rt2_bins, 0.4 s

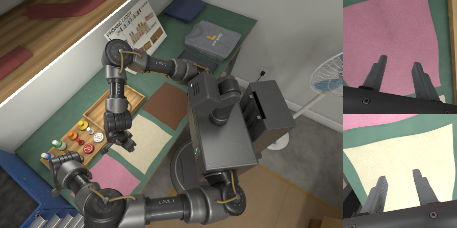R 454 -35 105, 0 0 -100, 76 -65 0, 42. L 636 108 85, 0 0 -100, 33 -94 0, 42. Base. Camera 237 248 958, -1 -46 -89, -99 10 -4

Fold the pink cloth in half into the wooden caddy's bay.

0 149 155 114 128 128 128 158 134 158 120 128 128 168 158 128 128 128
